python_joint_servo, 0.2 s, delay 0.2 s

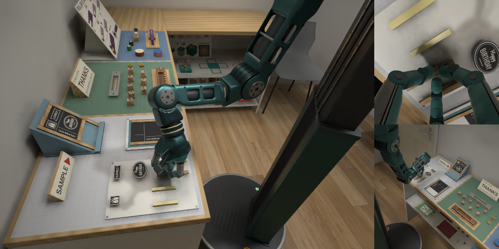R joints -44 13 85 38 -101 80, 308 309 881, 9 5 -99, 86 -51 5, 10, tips 0 -13 152, 12 7 152, -12 7 153. Torso joints 804. Base. Camera 152 683 1456, 21 -70 -68, -94 -35 7
arm.servo_j([-0.774, 0.228, 1.480, 0.657, -1.768, 1.396])
arm.gripper.move(0.010)
arm.move_thumb(0.000, -0.013, 0.152)
arm.move_index(0.012, 0.007, 0.152)
arm.move_middle(-0.012, 0.007, 0.153)
torso.move(0.804)
base.move(0.000, 0.000, 0.000)

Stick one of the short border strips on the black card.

arm.servo_j([-0.774, 0.228, 1.478, 0.657, -1.768, 1.396])
arm.gripper.move(0.000)
arm.move_thumb(0.000, -0.005, 0.152)
arm.move_index(0.006, 0.003, 0.153)
arm.move_middle(-0.009, 0.005, 0.153)
